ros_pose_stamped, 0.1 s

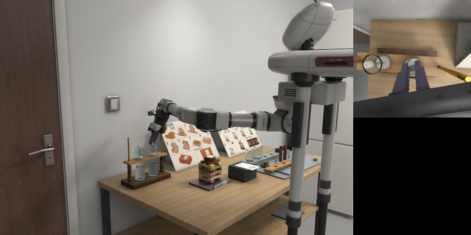R 902 210 992, 40 10 -91, 25 -97 0, 12. Base. Camera -399 1339 1419, 69 -70 -17, -71 -70 -1
pose: {position: {x: 0.9015, y: 0.2105, z: 0.9921}, orientation: {x: -0.970, y: -0.122, z: -0.207, w: 0.026}}
gripper: {position: 0.0125}
base: {forward: 0.0000, left: 0.0000, turn_left: 0.000}

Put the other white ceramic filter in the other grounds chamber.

pose: {position: {x: 0.9017, y: 0.2106, z: 0.9912}, orientation: {x: -0.970, y: -0.123, z: -0.206, w: 0.025}}
gripper: {position: 0.0245}
base: {forward: -0.0002, left: -0.0002, turn_left: 0.000}
